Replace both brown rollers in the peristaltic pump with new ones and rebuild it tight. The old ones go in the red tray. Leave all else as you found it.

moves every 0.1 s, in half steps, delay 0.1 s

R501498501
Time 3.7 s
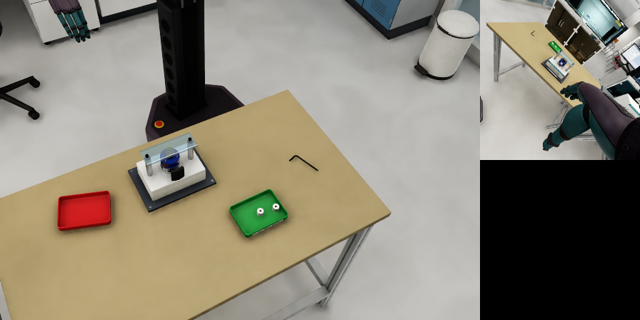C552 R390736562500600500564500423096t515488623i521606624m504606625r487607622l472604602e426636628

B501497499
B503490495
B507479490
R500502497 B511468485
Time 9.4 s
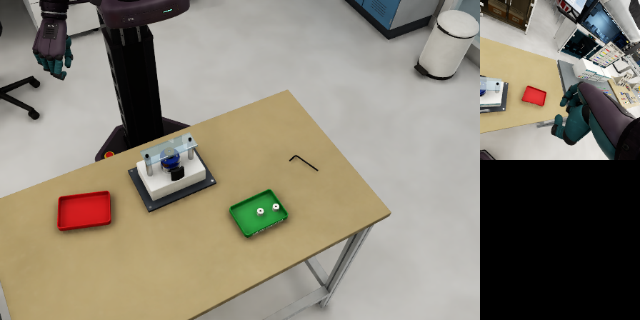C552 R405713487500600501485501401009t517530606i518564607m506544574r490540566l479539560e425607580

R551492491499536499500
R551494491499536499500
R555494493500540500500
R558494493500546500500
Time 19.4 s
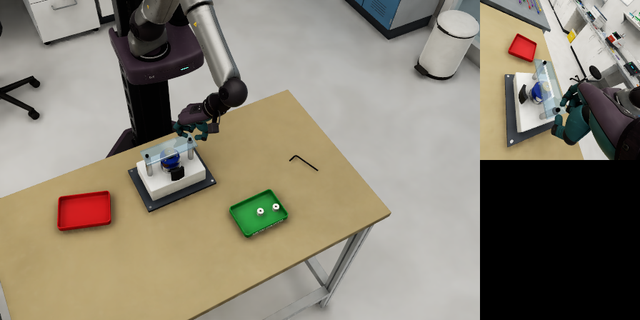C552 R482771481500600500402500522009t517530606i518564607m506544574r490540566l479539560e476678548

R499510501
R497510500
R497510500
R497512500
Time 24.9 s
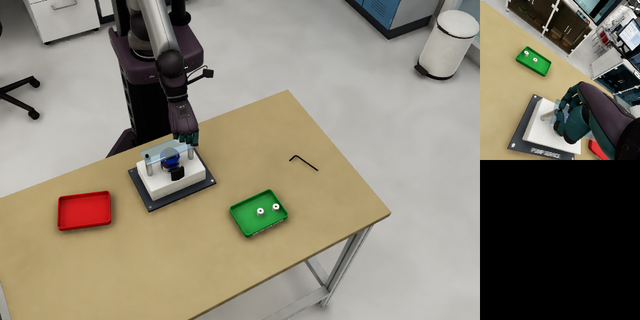C552 R481772481499600501546501411000t516537606i519557607m506545563r489543556l478542551e437664564

R506502494500428497500i501495498e414524448
R506500494500414497500e397538434
R506500494500400497500e388552423
R508500494500382497500e388568406
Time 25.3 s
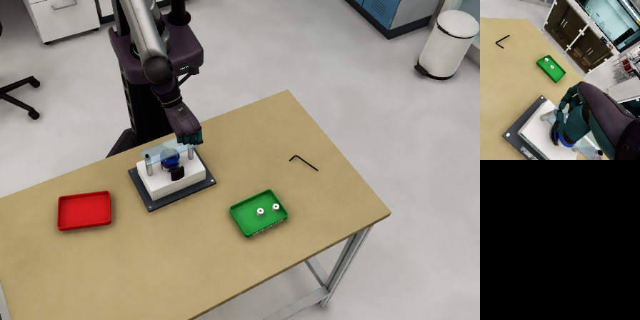C552 R481772480499600501575502434000t517537606i519556607m506545563r489543556l478542551e423668556

R510500496500366497500e402586389
R511500497500354497500t503512494i500497499e425598374
R510500499500348497500i500498499e457604370
R510502501500346497500t502512493
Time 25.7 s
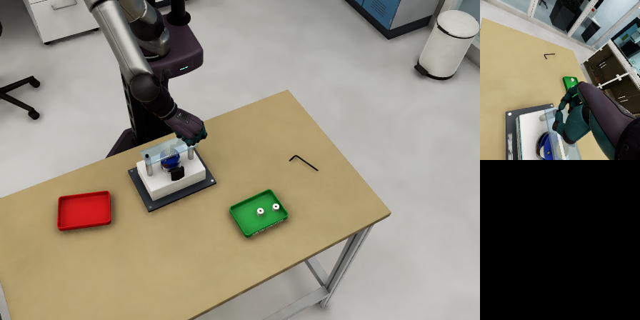C552 R481772480499600500600501501000t519536607i519555607m506545563r489543556l478542551e409682538

R510502504501346499500
R509502506503346500500
R507502507501346501500
R506500508501346501500t500511494
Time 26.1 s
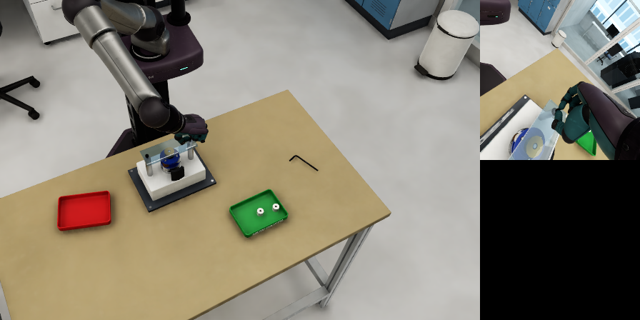C552 R482772480500600499565501576000t520538606i519557607m506545563r489543556l478542551e415696520

R504500507501354501500t499508496
R504500507501392501500t500502499i500499500
Rt500498500i500501500
R501500504501474501500t500496500i500503500
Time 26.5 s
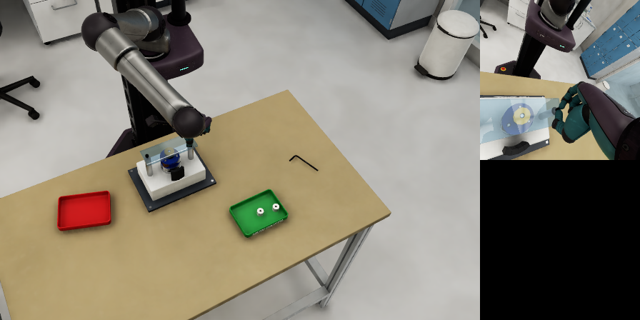C552 R483772480501600499496501600000t521538605i519557607m506545563r489543556l478542551e425702513

Rt500493502i499505500
Rt499495500m500499503r500499502l500499502
Rt498496500i499503500m500499507r501497504l500499503
Rt498498500i500502501m500498507r500498506l501498506
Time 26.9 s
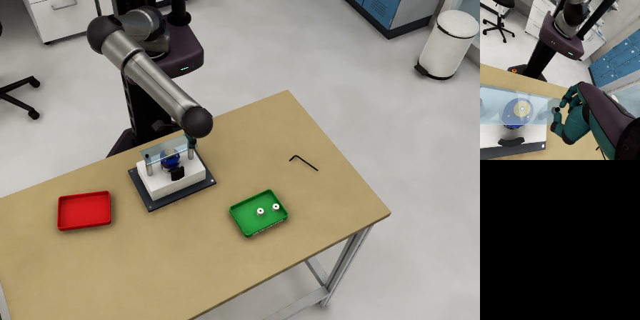C552 R483772481500600500492500600006t520532606i518562607m506544565r490542557l478541552e426702512

R499500501500508500500m500500506r500500504l500499504
R500500500500548500500m500500504r500500503l500500503
R499500499500592500500t499500500m500501503r500500502l500500502
R499498499500628500500r500500502
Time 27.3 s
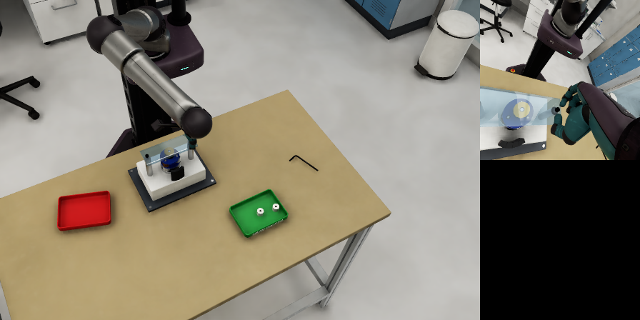C552 R483772480500600500505500600008t518531606i518564608m506543573r490541563l478540557e423701514

R497496497500646500500m500500501r500500502
R497496497499652499500r500500502l501500501
R497498497500654497500
R496498499500654497500
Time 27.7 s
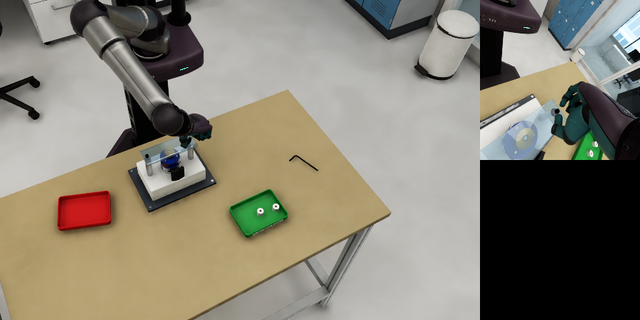C552 R483772480499600500574501568008t518531606i518564608m506543574r490541565l479540559e412691526

R496498499500654497500l500499501
R494498500499654499500
R492500500499652499500
R493500501499640499500
